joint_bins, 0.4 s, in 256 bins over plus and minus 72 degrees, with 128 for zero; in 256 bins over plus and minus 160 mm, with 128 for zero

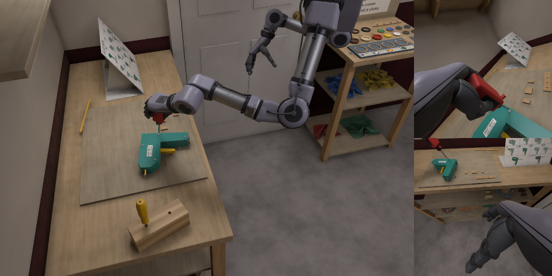R joints -29 1 136 -157 91 -165, 222 -65 1049, -37 43 -82, 92 6 -39, 96, tips 15 -12 123, 26 105 124, 5 106 125, -16 106 122, -40 102 103. L joints 3 37 103 57 -47 -10, 550 375 1090, 29 -27 -92, -91 22 -36, 35, tips 19 -26 123, 23 -76 125, 5 -74 126, -12 -66 122, -32 -66 109. Torso joints 730. Base. Camera 133 1263 1846, 19 -71 -68, -97 -23 -4

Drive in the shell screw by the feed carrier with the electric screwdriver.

128 128 128 128 128 128 255 128 128 128 128 128 128 128 128 128 128 128 128 128 128 128 133 124 127 123 119 130 52 128 128 128 128 128 128 128 128 128 128 128 128 128 128 128 128 128 128 128
